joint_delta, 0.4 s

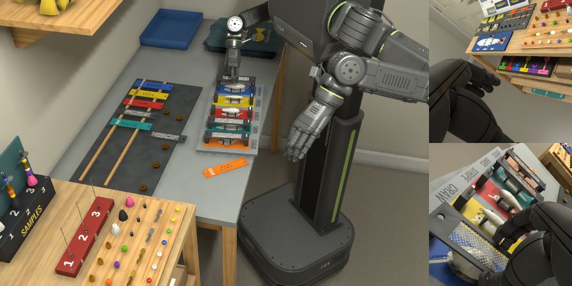R joints -62 16 33 124 78 -65 -84, 128 -319 895, 0 2 -100, 61 80 1, 34, tips 13 15 104, 20 61 105, 5 62 105, -8 35 48, -18 35 43. L joints 117 104 -102 136 -109 77 -137, 380 390 1207, 0 0 -100, -99 -17 0, 81, tips 13 10 103, 18 -89 104, 3 -90 105, -11 -90 102, -24 -88 86. Torso joints 875. Base. Camera 958 1016 1963, -35 -65 -67, -87 49 -2

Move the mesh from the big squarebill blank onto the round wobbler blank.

R491503512526503493521485t501511498i499494499m500494499r500500500l500500501 B500500500
